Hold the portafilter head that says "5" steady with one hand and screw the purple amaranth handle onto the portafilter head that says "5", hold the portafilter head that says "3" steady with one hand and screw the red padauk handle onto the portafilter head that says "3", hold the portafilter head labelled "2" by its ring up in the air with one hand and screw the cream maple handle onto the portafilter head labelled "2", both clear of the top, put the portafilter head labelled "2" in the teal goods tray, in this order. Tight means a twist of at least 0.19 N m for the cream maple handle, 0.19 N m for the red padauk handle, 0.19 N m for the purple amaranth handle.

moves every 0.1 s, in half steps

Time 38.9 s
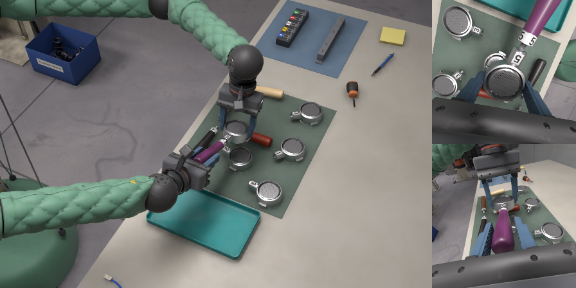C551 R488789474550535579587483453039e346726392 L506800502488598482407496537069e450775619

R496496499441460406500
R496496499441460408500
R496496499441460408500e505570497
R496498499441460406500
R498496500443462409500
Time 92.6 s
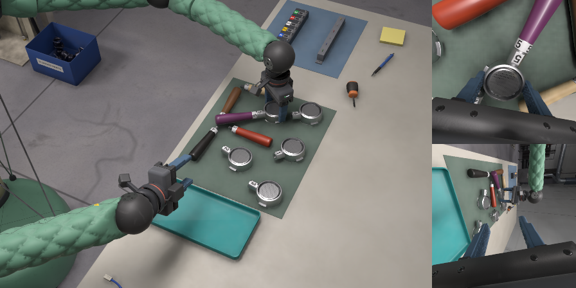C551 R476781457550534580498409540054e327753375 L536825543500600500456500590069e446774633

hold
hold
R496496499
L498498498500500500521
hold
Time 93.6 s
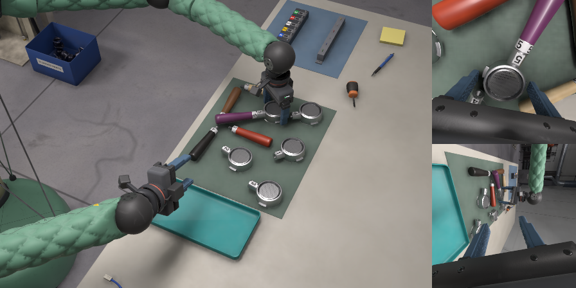C551 R476781457550534580496409541054e327753375 L536825542499600500456500590090e447775633

hold
hold
R497496495494496489500 L498480500
R496496487484488475500 L498460500
R496496467470478450500 L496436499
R495494446456470429500e503558507 L492426497500504500500
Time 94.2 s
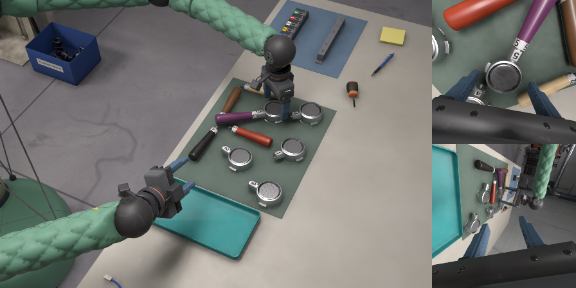C551 R476781453550534580473418551054e326758375 L536818542499600500456500590090e447772633

R495494424449466420500e497558506 L480442484500522500500
R495492410448466416500e497556506 L465468469500542500465
R494496406447466418500e501556508 L446486450500564500500
R496492408447466420500e508552514 L432492433500582500500
R495494410447466418500e511548516 L425496430500588498500
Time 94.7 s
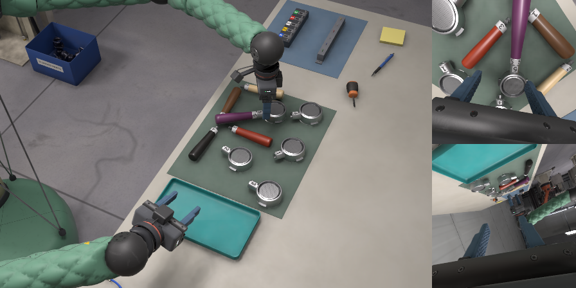C551 R476780429550535579417495555054e322771374 L525810531500600500504500600069e448770632

R496494418449466420500e515536517 L430498437500582500500
R495494434450468424500 L449516455500560500500
R496494453453470431500 L470538474500536500500
R498496475469482454500 L487536492500516500500
R500496490488492478500 L494520497e503508482
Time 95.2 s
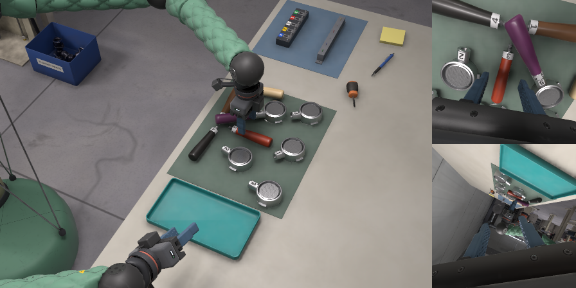C551 R476780413551535579426565519054e322778375 L514816521501600500550499587055e448773630

R496498497497498493500 L496506499
hold
R496494499500500500500
hold
L498496500
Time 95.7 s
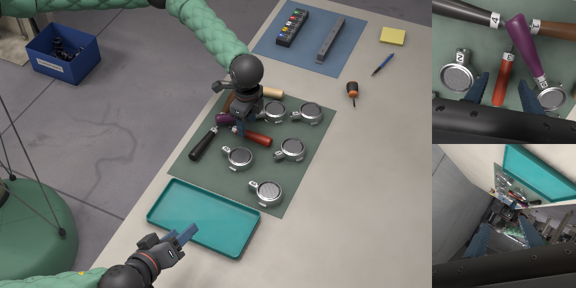C551 R476779413551534579428567518054e322778375 L514818521500600500550500587055e448772630

R496498499
hold
R496498499
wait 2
L498504500
L498514502500500502500
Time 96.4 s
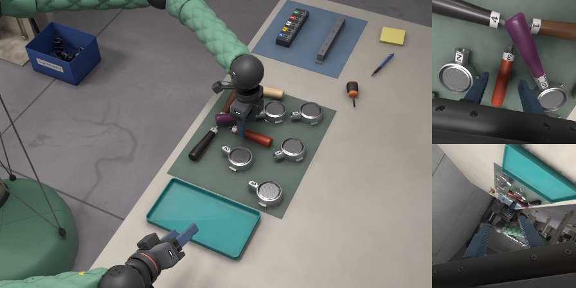C551 R476780413551534579428567518054e322778375 L514819521500600500550500587055e448772630

L498532502
L498542500
L496534499
L496518499
L496506499
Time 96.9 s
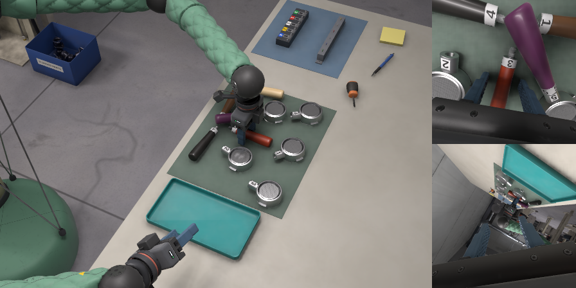C551 R476780413551534579428567518054e322778375 L514828521499600500550500587055e447776630

hold
L498496500
L498496500500500500460
L498496500500500500460
L498496500500500500460
L498496500500500500460
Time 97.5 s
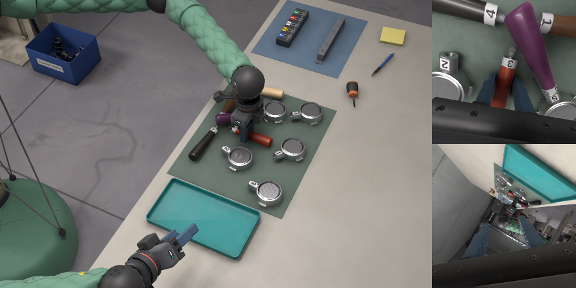C551 R476780413551534579428567518054e322778375 L514828521499600500550500587025e447776629

L496496499500500498475
hold
hold
hold
L501482496
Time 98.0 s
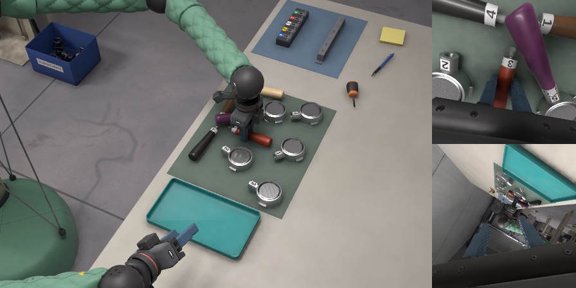C551 R476780413551534579428567518054e322778375 L514828521500600500550500587025e447776630

R496498499498500498500 L503462492
R496496499497498495500 L504424487
R496496499495496493500 L503390484e516462464
R496496499493496491500 L500372486500504500500e519452461
R496496501490494486500 L497376485500508502500e515460462
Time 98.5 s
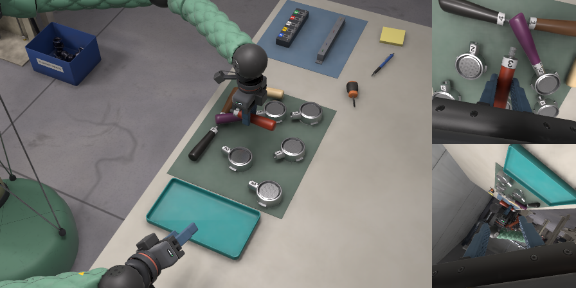C551 R476780412551535579431571514054e322779375 L516806518500600500551500586025e450768626

R496496501487492480500 L489404470497518504500e515472452
R498498500486490475500 L483436448495530503500
R498498500482488473500 L474468418491546503500
R498496500479486470500 L466490395489558502500
R498496500478486466500 L459496377487566502500
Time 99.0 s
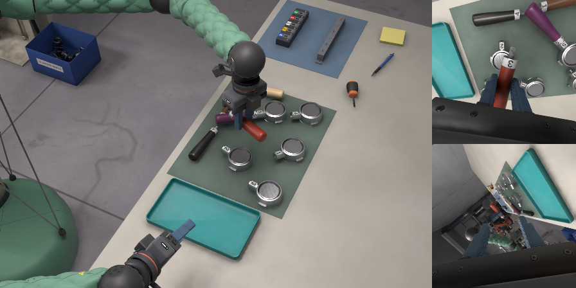C551 R476780412551535579453588492054e322782377 L510792497495600494581508558025e453764612

R496496501478484464500 L453494364484570501500e509510390
R496496501478484466500 L451494362482570499500e506506385
R496494501477486468500 L450494359482572499500e501506376
R496494499481488470500 L450496359480572497500e495510375
R496496499482490475500 L453496364479570494500e491508377
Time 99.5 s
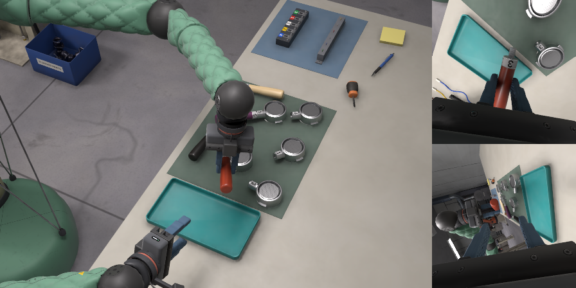C551 R476780413551534579481594471054e323785378 L498792462488598484599511498025e455765584

R498496500487492480500 L458496379481566493500
R498494502491492484500 L460494392481562493500
R498498502492494488500 L470494418483548493500
R498496502495498493500 L479496446487534496500
R497496504497500495500 L489496472492520497500
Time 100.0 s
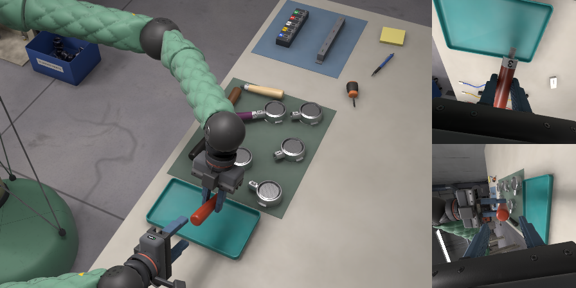C551 R476780412551534579496593462054e323786379 L490792434483595476585502447025e452766564

L494494489496508497500
hold
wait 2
R498496502
hold
R499494504 L499498504
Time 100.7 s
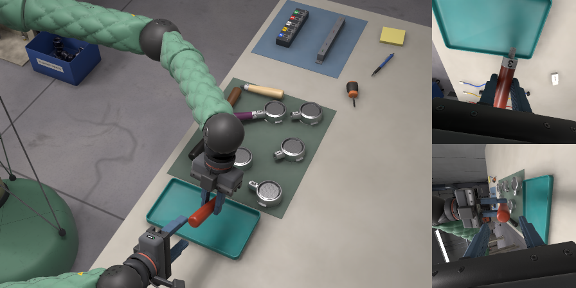C551 R476780412551534579497592462054e323786379 L490791434483595475584500446025e452766562

L499498504
L499496504
hold
hold
R503500507
R509504516500498500500
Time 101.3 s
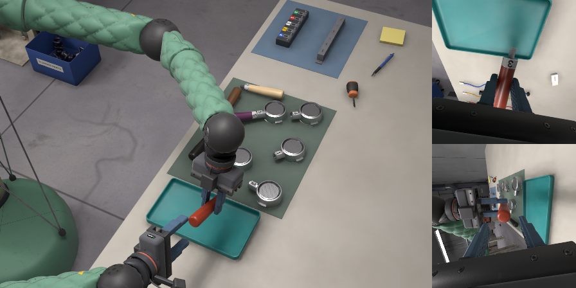C551 R476780413551534579497592462054e323786379 L490791434484595475584500446025e452766563

R522514538
R535520557
R541524566e554512542
R538520561e550506539 L499496504
R525514543
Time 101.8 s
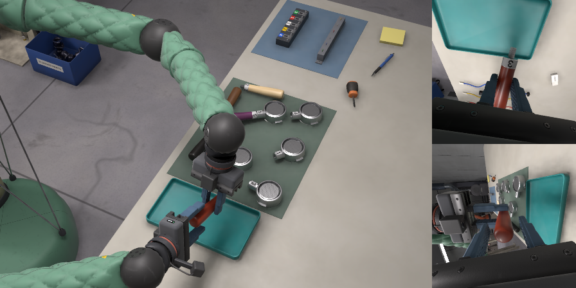C551 R484785425550534579497592462054e332788385 L490792434483595475584500446025e452766563

R510506524 L498496502
R501500506
L496496499
R498496500500500498460
R498496502500500498460
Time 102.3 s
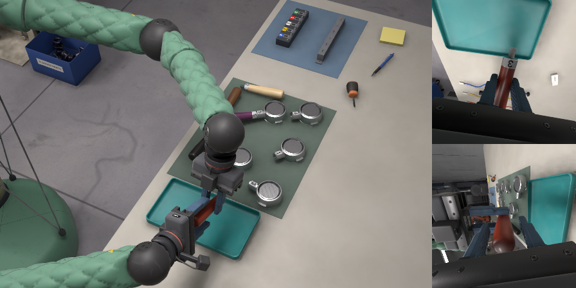C551 R487787430551534579498592462054e333789387 L490792434484595475584500446025e452766563

R498496502500500500460
R498496502500500500462
L498496502
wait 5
L496494499
hold
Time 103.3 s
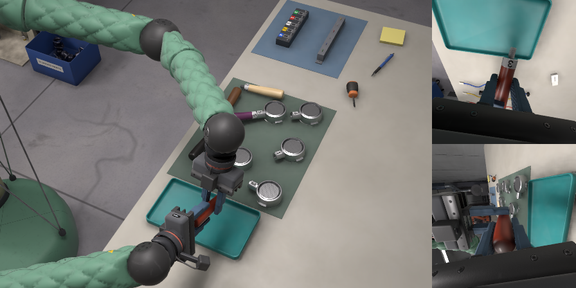C551 R487787430551534579498592462029e333789387 L490791434484595475584500446025e452766563

hold
hold
L498496500498500500535
hold
hold
hold
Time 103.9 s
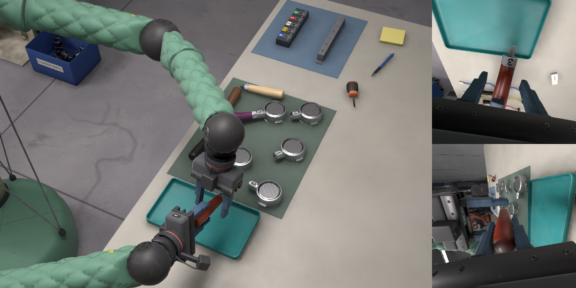C551 R487787430551534579498592462029e333789387 L490791434484595474584500446060e452766563

hold
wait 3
L499486504
R498496500 L501474508500500500534
L506460513500498500500
L513456519502492502500e500474488
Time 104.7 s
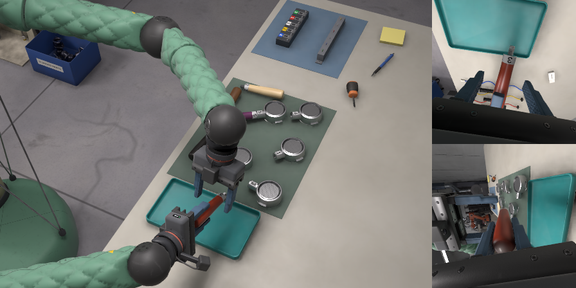C551 R487787430551534579498592462029e333789387 L491786436484595474585500447083e452765563

L527466529503474505500
L540484537505452507500
L556494548507426509500
L569498557510410512500
L574498564514402513500e502492513
